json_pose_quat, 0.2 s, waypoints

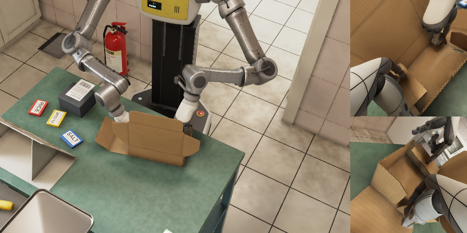R 680 33 853, 23 -2 -97, -6 100 -4, 0, tips 19 45 122, 19 58 123, 7 50 66, -11 47 60. L 593 227 908, -13 7 -99, -97 19 14, 73, tips 9 10 133, 16 -112 134, 7 -47 80, -11 -43 72. Base. Camera 1778 466 2362, -64 -15 -75, -28 96 5
{"right": {"position": [0.680, 0.033, 0.853], "rotation": [0.113, -0.034, 0.993, -0.016], "gripper": 0.000, "thumb": [0.019, 0.045, 0.122], "index": [0.019, 0.058, 0.123], "middle": [0.007, 0.050, 0.066], "ring": [-0.011, 0.047, 0.060]}, "left": {"position": [0.593, 0.227, 0.908], "rotation": [0.028, 0.635, -0.769, -0.068], "gripper": 0.073, "thumb": [0.009, 0.010, 0.133], "index": [0.016, -0.112, 0.134], "middle": [0.007, -0.047, 0.080], "ring": [-0.011, -0.043, 0.072]}, "base": [0.000, 0.000, 0.000]}

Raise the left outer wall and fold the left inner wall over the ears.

{"right": {"position": [0.681, 0.033, 0.848], "rotation": [0.105, -0.034, 0.994, -0.014], "thumb": [0.023, 0.068, 0.108], "index": [0.022, 0.041, 0.113], "middle": [0.007, 0.048, 0.068]}, "left": {"position": [0.587, 0.221, 0.900], "rotation": [0.005, 0.681, -0.731, -0.039], "gripper": 0.069, "thumb": [0.009, 0.011, 0.133], "index": [0.016, -0.102, 0.136], "middle": [0.007, -0.047, 0.079]}, "base": [0.000, 0.000, -0.001]}
